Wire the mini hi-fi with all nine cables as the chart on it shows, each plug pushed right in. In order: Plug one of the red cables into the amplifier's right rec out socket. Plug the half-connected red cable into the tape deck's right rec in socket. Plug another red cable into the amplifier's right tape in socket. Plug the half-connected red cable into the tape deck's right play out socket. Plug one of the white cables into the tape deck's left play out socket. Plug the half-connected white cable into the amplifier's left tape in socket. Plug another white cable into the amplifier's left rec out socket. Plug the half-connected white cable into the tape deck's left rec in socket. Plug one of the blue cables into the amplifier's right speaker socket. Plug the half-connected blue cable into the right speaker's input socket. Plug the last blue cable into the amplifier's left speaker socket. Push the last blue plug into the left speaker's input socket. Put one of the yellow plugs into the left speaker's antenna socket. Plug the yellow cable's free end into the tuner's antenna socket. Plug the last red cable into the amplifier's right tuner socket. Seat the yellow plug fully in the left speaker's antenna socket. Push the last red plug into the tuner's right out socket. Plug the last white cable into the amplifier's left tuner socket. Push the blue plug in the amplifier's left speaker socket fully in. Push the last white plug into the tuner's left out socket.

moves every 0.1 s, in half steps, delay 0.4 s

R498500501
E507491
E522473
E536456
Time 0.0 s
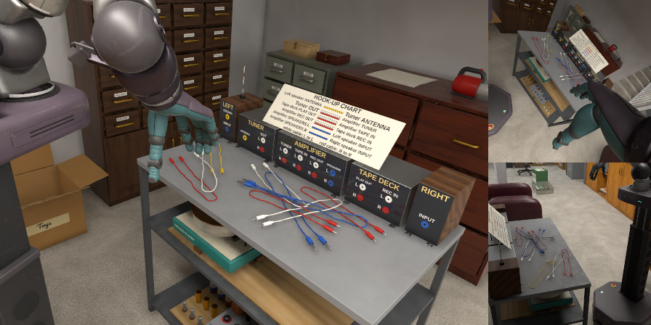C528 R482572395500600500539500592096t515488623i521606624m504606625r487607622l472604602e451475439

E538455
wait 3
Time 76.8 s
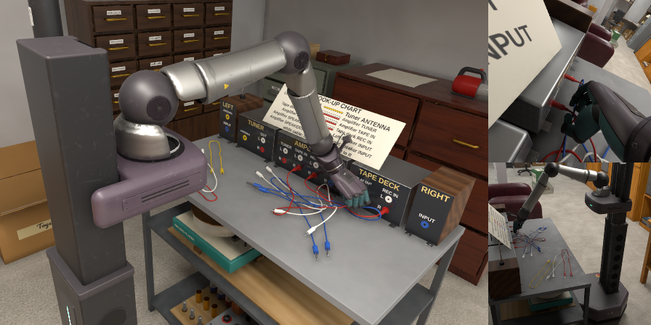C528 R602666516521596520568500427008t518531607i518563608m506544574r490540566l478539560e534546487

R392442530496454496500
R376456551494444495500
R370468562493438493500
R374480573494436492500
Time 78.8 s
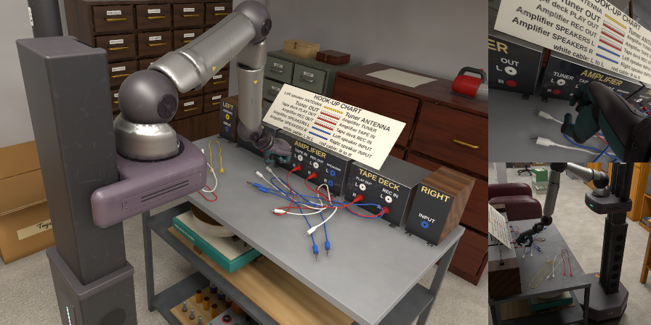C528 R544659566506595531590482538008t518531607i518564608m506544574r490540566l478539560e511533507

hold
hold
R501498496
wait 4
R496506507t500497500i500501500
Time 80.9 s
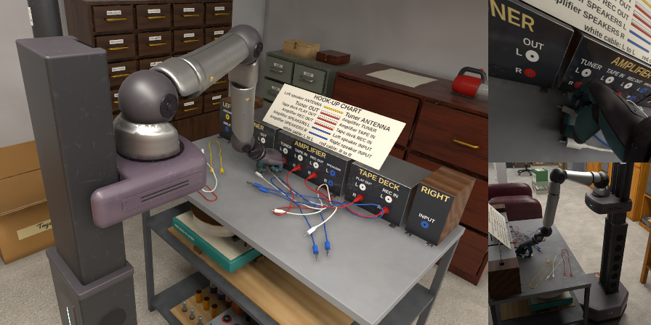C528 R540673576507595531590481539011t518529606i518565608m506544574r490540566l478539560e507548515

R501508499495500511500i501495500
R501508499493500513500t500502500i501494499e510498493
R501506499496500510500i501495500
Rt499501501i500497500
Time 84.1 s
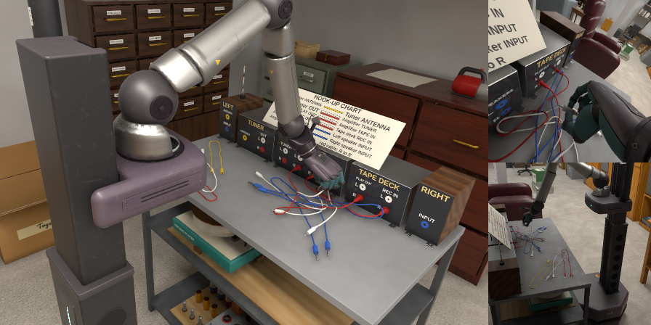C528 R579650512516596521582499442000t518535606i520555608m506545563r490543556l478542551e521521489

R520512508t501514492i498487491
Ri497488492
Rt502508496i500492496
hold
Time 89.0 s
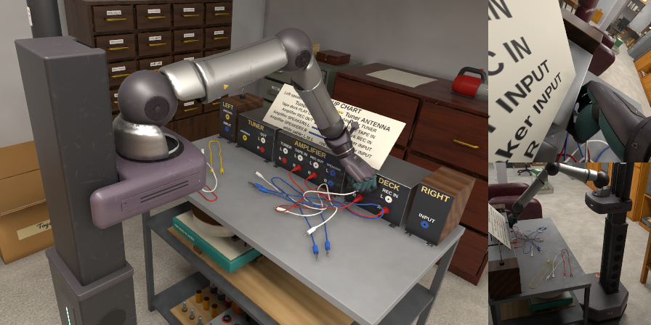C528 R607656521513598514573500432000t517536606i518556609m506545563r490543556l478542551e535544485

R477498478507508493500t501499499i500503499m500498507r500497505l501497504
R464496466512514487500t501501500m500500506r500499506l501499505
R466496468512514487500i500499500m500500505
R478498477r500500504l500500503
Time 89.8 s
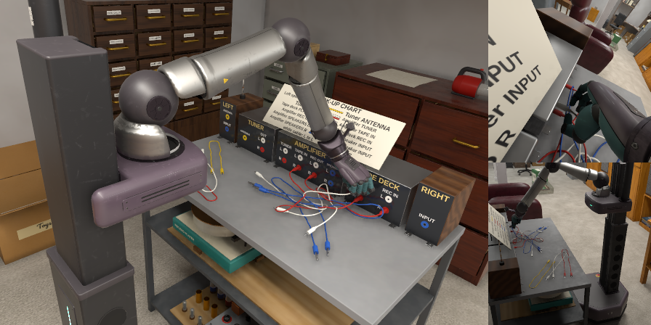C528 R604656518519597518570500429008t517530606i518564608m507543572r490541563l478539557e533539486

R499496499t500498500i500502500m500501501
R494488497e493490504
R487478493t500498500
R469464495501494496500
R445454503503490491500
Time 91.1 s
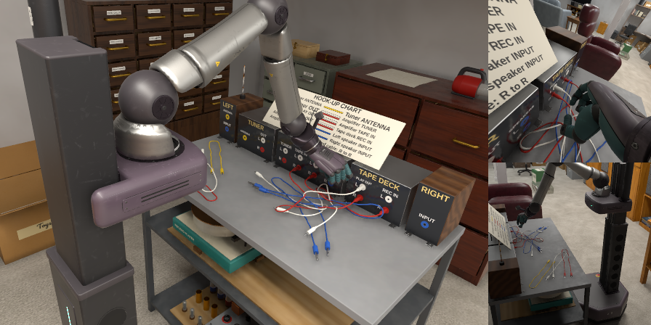C528 R584648524528592527580493441011t517529606i518565608m507544574r490540566l479539560e519525495

R404516567493428507500
R411514562489426509500
R417516559486426509500
R421516555483426509500
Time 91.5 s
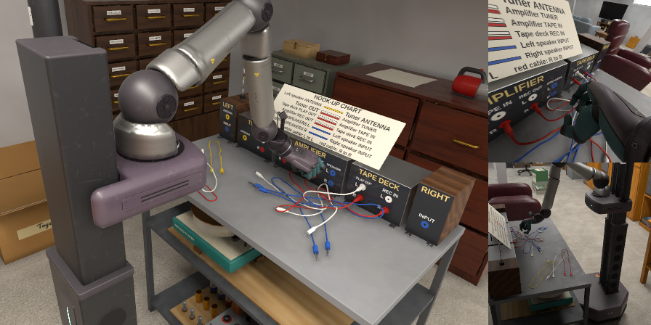C528 R565651537522590538595489469011t517529606i518565608m507544574r490540566l479539560e511525503

R425516553482430508500
R432516549482434505500
R442518541484442502500
R452520534489452500500
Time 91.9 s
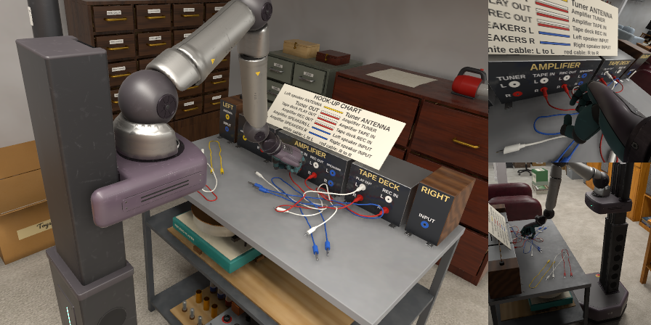C528 R550654547503593537599493509011t517529606i518565608m507544574r490540566l479539560e511525503

R467520521492466500500
R479518513496480502500
hold
R496504502500496500500
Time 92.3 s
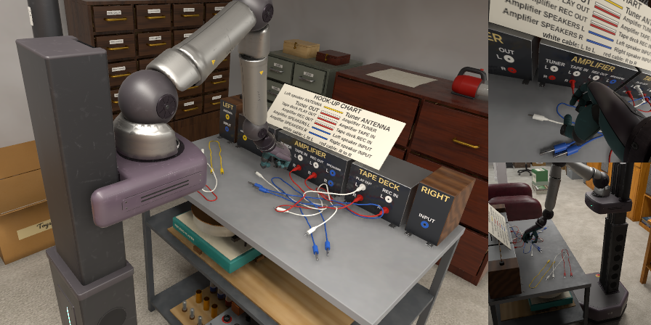C528 R539658555489596526590498544011t517529606i518565608m507544574r490540566l479539560e511525502

R499500499
hold
hold
hold
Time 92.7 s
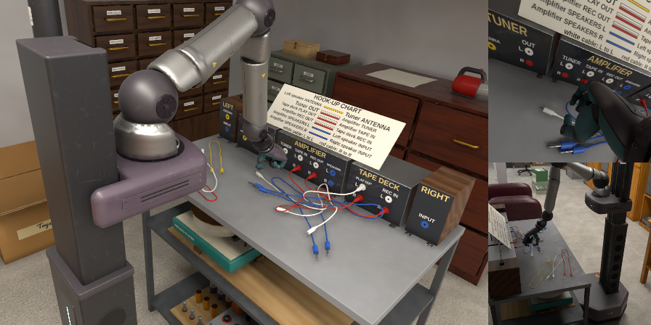C528 R535660557486597522584500554011t517529606i518565608m507544574r490540566l479539560e513527503

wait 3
R495500506
R486502517
R476508532
R469518542
R473538538
R482556525
R492562509
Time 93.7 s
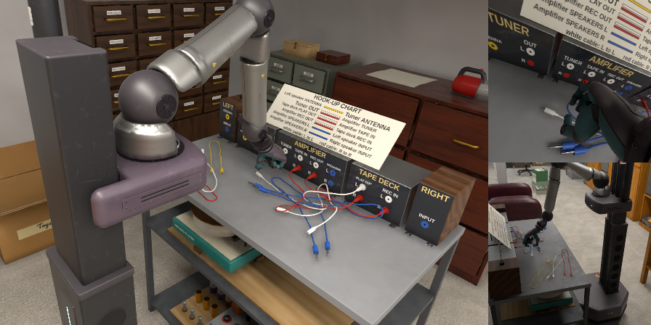C528 R535661558486597522584500554011t517529606i518565608m507544574r490540566l479539560e512528504

R497556503
R499542499
R499526499
R500514497
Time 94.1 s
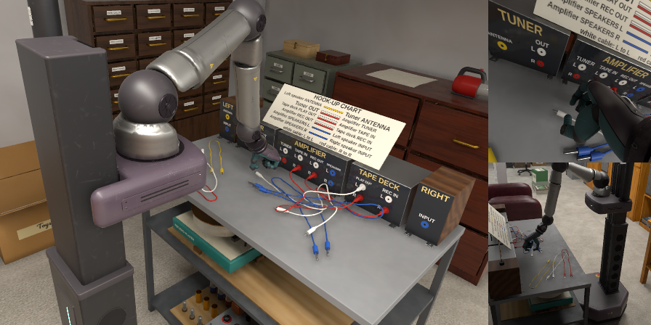C528 R530666564486597522584500554011t517529606i518565608m507544574r490540566l479539560e508533509

hold
hold
hold
R500504497t500505500i500495500
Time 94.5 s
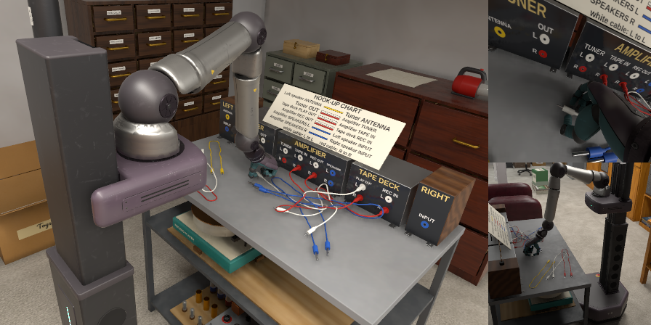C528 R530674565486597522584500554011t517529606i518565608m507544574r490540566l479539560e509540511

R500506497
R498508496i501495500
Ri501495500
hold
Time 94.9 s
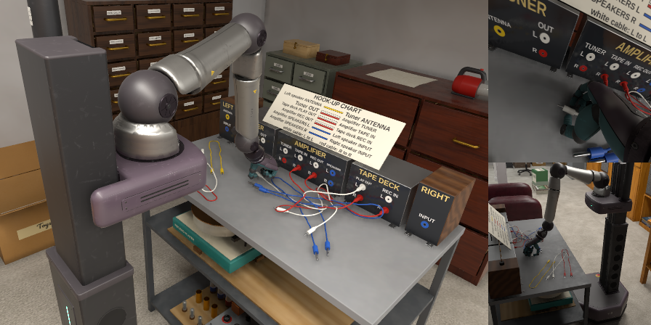C528 R530674565486597522584500554011t518529606i518565608m507544574r490540566l479539560e509541511

Rt499502501i500496501
R498506496t500501500i500498499
Rt500507497i501493496m500500497r500500498l500500498
R498506496499500501500t501513493i502488492r500500497
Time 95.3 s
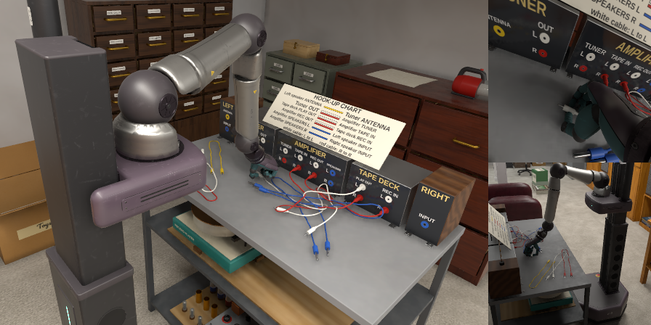C528 R530674565486597522584499554003t518533605i519558607m507544574r490540566l479539560e509541512

R498504496t502514493i503487492m500500497r500500497l501500497
R498498496t501515493i501486492m500500497r500500497
R498492496i500486493m500500497r500500497l501501497
R498484496t502515493m500500497r500500497
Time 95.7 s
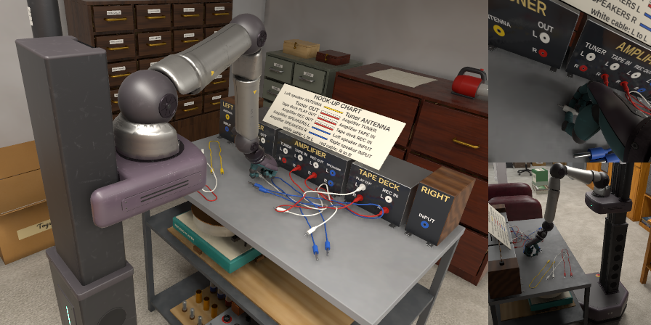C528 R530674565486597522584499554000t518535605i519556606m507544573r490540565l479539559e509541512

R500474494500502500500t502513493i502488493m500500497r500500497l500500498
R503456494503510500500t502509496i502492496m500500497r500500497l500500498
R507438493507522498500t502506497i501494497m500500497l500500498
R511430488513540498500t501506497m500500497r500501498l500501498
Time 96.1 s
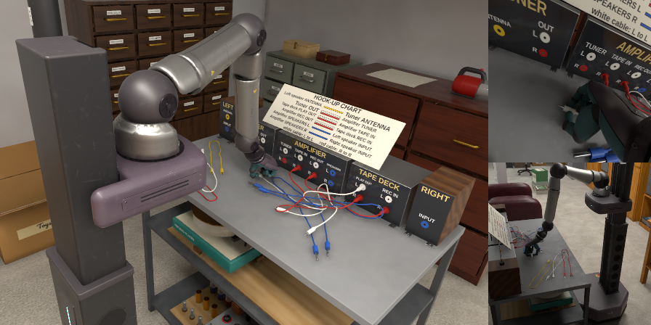C528 R530674565486597522584500554000t517535605i519556607m507544569r490540561l479540555e509541512

R515428484516558498500
R518438481520570497500t501507496i501493496m500501498l500501499
R521448478520576494500t501509495i501491495r499501499l500501499
R521460478520580491500t502511495i502490494e436490525
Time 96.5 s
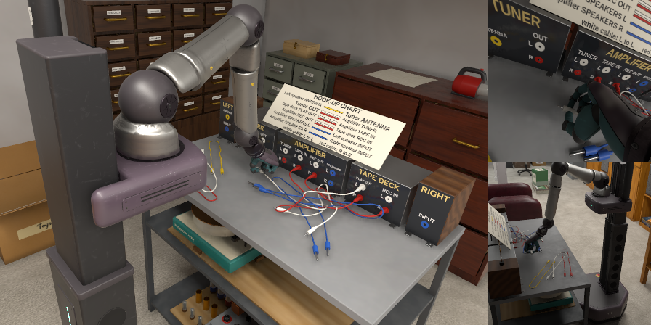C528 R531667564488596524587499548000t518535606i520556608m507544565r491540558l479540553e507536511

R523464478515582490500t502512494i502488493r499501499e446498523
R525468477512582490500t502514492i500487491r500502499
R527470474507582493500t503515491i499486491
R532472469499584501500
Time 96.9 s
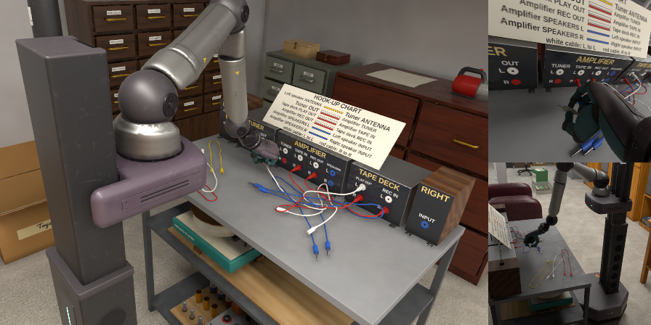C528 R534658562501593537599494513000t518535605i519556608m507545563r490541557l478541551e497529513

R537476469492582512500
R549488474488574524500
R559502484487564532500
R562518501488546530500
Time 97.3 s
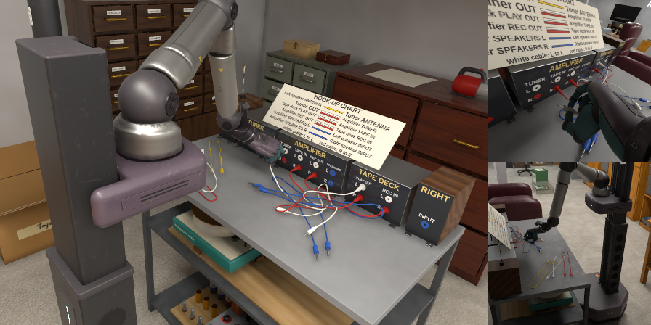C528 R539652559523590538594489469000t518535605i520555607m507545563r490543556l478542551e490528516

R560530515492530523500t502511494i502490494
R544530520496516513500t502512494i502489494
R530524517499508507500t501510495i501490495
R517514511t502512494i501489493
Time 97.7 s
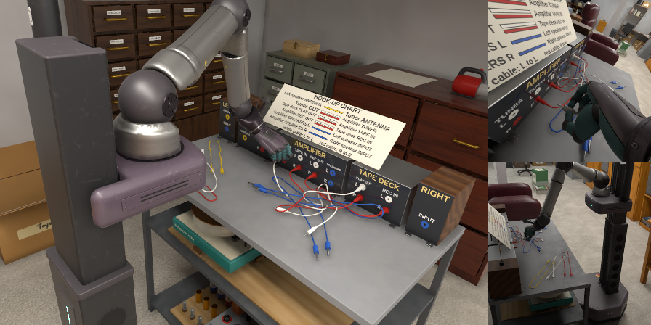C528 R547651556525594522576496435000t518535605i519555607m507545563r490543556l478542551e498530513

Rt501508496i501493495
Rt501506497i501494496
Ri501494497
hold
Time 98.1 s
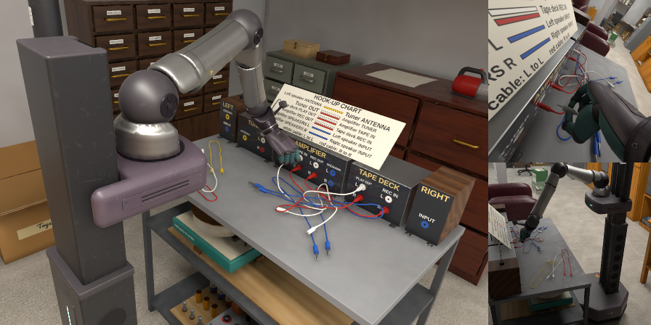C528 R554656559519597517569500428000t518535605i519556608m507545563r490543556l478542551e506539512

hold
R509498505499500501500
R516498512496500504500
R523500519495500506500
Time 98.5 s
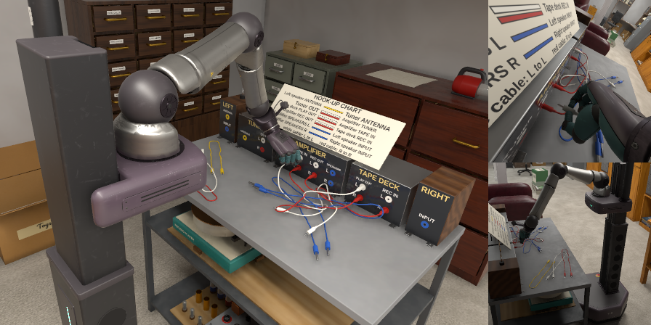C528 R555656559518597518569500427001t518535605i519556608m507545563r490543556l478542551e507541513

R526500519495500506500
R523498519496500504500
R519498515
R517498514
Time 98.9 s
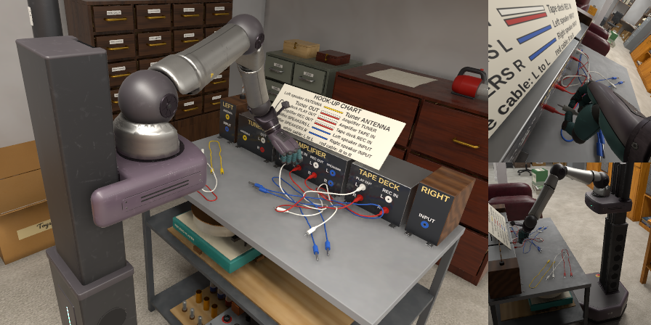C528 R556656561517597516569500427001t518535605i519556608m507545563r490543556l478542551e508542513

R514498511
R512498508
hold
Rt502508496i502492495
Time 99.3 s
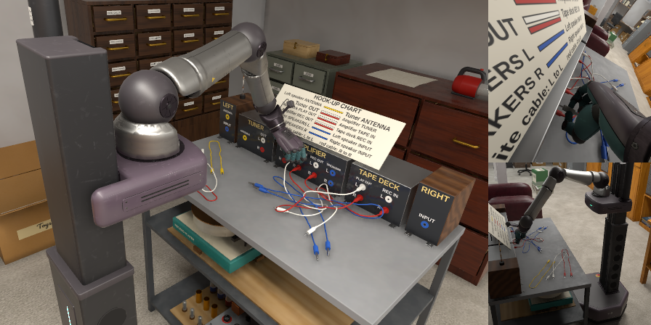C528 R560656564515598514569500427001t518535605i519556608m507545563r490543556l478542551e509546513

Rt502509496i502490494
Rt502511495i502489493
Rt502513494i502487492
Rt503516491i503484490
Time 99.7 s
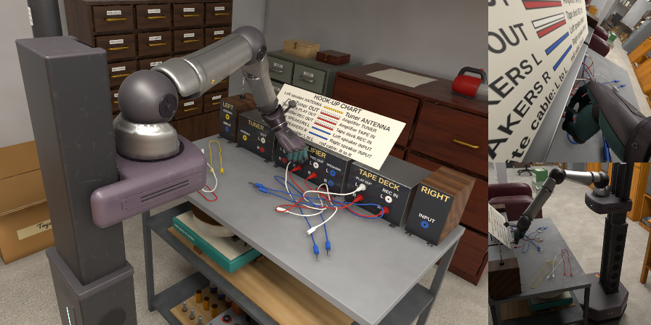C528 R561656565515598514569500427000t518535605i519556608m507545563r490543556l478542551e510549513

R507496507t504519488i504481486
R510494512t504521487i503479485
R515494517i504480486
R513494515
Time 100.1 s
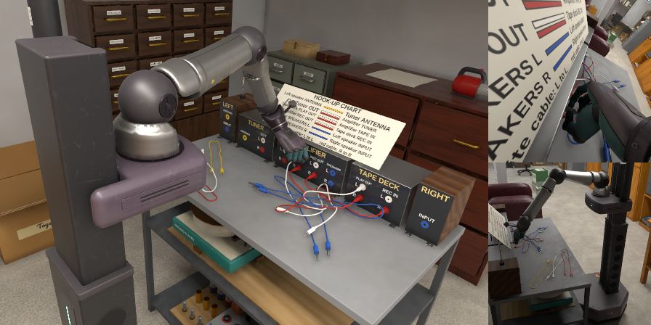C528 R561657565515598514569500427000t517536605i520556607m507545563r490543556l478542551e510549513

R515494517
R515494517
R515494517
hold
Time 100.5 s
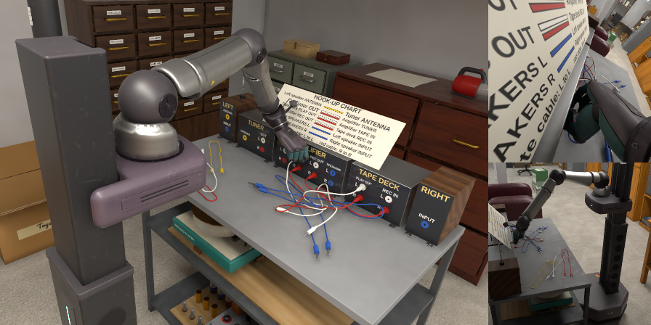C528 R562657566515598513569500427000t517536605i519556607m507545563r490543556l478542551e510550513

hold
hold
R504496504t505516491i504483489
R500498497t502505497i501494497
